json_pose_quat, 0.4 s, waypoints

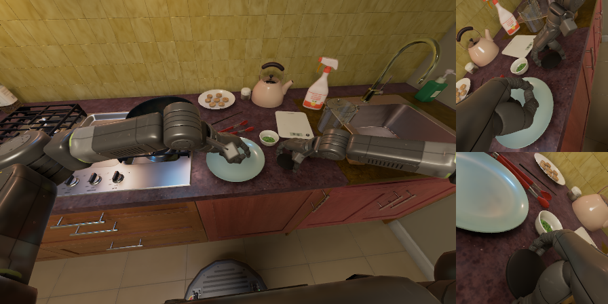R 461 -291 41, 5 -1 -100, 94 34 4, 79, tips 15 -3 124, 24 91 125, 6 92 125, -10 43 56, -22 42 51. L 362 -54 170, -10 -10 -99, -70 71 0, 0, tips 33 -78 95, 29 -110 122, 6 -40 64, -10 -38 59, -22 -38 54. Base. Head -6 48. Camera 71 -11 559, 66 -7 -75, -10 -99 0
{"right": {"position": [0.461, -0.291, 0.041], "rotation": [0.022, 0.574, 0.819, 0.009], "gripper": 0.079, "thumb": [0.015, -0.003, 0.124], "index": [0.024, 0.091, 0.125], "middle": [0.006, 0.092, 0.125], "ring": [-0.010, 0.043, 0.056], "little": [-0.022, 0.042, 0.051]}, "left": {"position": [0.362, -0.054, 0.170], "rotation": [0.065, 0.380, -0.922, 0.025], "gripper": 0.000, "thumb": [0.033, -0.078, 0.095], "index": [0.029, -0.110, 0.122], "middle": [0.006, -0.040, 0.064], "ring": [-0.010, -0.038, 0.059], "little": [-0.022, -0.038, 0.054]}, "base": [0.000, 0.000, 0.000], "head": [-0.104, 0.838]}

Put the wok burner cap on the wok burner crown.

{"right": {"position": [0.514, -0.236, 0.116], "rotation": [0.021, 0.626, 0.779, 0.009], "gripper": 0.065, "thumb": [0.015, 0.013, 0.126], "index": [0.023, 0.083, 0.125], "middle": [0.006, 0.085, 0.125], "little": [-0.021, 0.042, 0.051]}, "left": {"position": [0.454, 0.073, 0.192], "rotation": [0.041, 0.511, -0.859, 0.016], "index": [0.028, -0.109, 0.122], "ring": [-0.010, -0.037, 0.059], "little": [-0.022, -0.037, 0.054]}}
